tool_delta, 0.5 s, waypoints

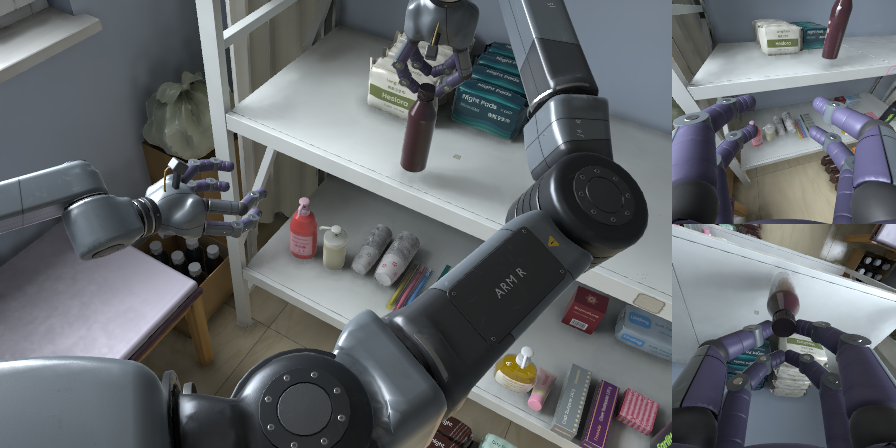R 195 542 872, 6 96 27, -97 -1 25, 22, tips 22 -20 175, 22 21 175, -22 7 175, -22 -6 175. L -135 707 740, 67 31 67, 70 2 -71, 71, tips 22 45 176, 22 -45 176, -22 -46 176, -22 45 176. Camera 1299, 4 73 69, 100 -5 0

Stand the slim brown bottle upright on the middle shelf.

R454412522500499500485t500522490i498468485m500470482r500530482 L500500500500500500501t500500500i500500500m500499500r500500500
